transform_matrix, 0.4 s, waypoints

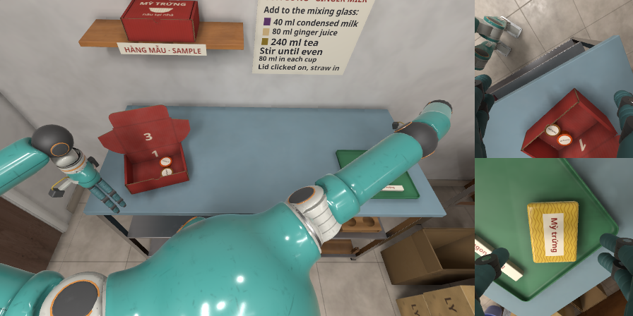R 192 -832 90, 0 -1 -100, 43 -90 1, 97, tips 0 -58 146, 12 57 147, -12 57 147. L 393 230 205, -1 0 -100, 84 54 -1, 126, tips 0 75 146, 12 -74 146, -12 -74 147. Base. Camera -65 12 833, 54 -26 -80, -41 -91 2
right matrix: 0.905 0.426 0.003 0.192 0.426 -0.905 -0.007 -0.832 -0.001 0.008 -1.000 0.090; gripper: 0.097; thumb: 0.000 -0.058 0.146; index: 0.012 0.057 0.147; middle: -0.012 0.057 0.147
left matrix: -0.542 0.841 -0.008 0.393 0.841 0.542 -0.001 0.230 0.004 -0.008 -1.000 0.205; gripper: 0.126; thumb: 0.000 0.075 0.146; index: 0.012 -0.074 0.146; middle: -0.012 -0.074 0.147
base: 0.000 0.000 0.000

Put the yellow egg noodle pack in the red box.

right matrix: 0.908 0.418 0.002 0.194 0.418 -0.908 -0.008 -0.832 -0.001 0.008 -1.000 0.026; gripper: 0.098; thumb: 0.000 -0.058 0.145; index: 0.012 0.056 0.147; middle: -0.012 0.056 0.147
left matrix: -0.542 0.841 -0.009 0.394 0.841 0.542 -0.002 0.231 0.003 -0.008 -1.000 0.205; middle: -0.012 -0.074 0.146
